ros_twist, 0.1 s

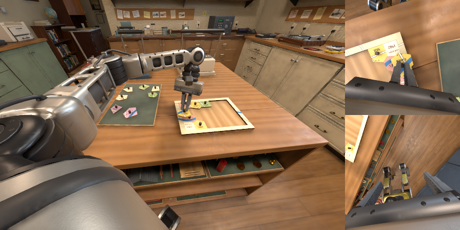R 305 -153 331, 0 0 -100, 0 -100 0, 110. L 464 264 82, -26 -6 -96, -23 97 0, 10. Base. Head 38 41. Camera 106 52 398, 59 47 -66, 62 -78 0

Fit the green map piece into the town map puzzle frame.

right_twist: {linear: {x: 0.000, y: 0.000, z: 0.000}, angular: {x: 0.00, y: 0.00, z: 0.00}}
right_gripper: {position: 0.110}
left_twist: {linear: {x: 0.142, y: -0.132, z: -0.010}, angular: {x: -0.04, y: -0.03, z: 0.28}}
left_gripper: {position: 0.000}
cmd_vel: {linear: {x: 0.000, y: 0.000}, angular: {z: 0.00}}
head: {pan: 0.00, tilt: 0.00}
